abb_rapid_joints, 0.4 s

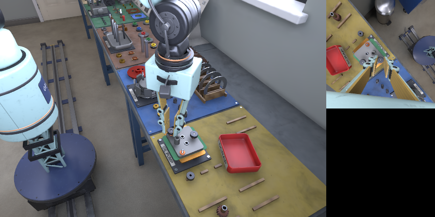R joints 48 40 106 1 34 90, 541 -557 88, 0 1 -100, -66 75 0, 23. Torso joints 152. Camera 344 -944 584, 29 66 -69, 92 -40 0
MoveAbsJ [47.7,40.3,105.5,0.8,34.2,90.0], vmax, fine, tool0;
g_MoveTo 23.5;
Set_torso [152.3];

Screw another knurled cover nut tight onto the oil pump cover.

MoveAbsJ [47.6,40.2,105.8,0.4,33.9,77.9], vmax, fine, tool0;
g_MoveTo 38.4;
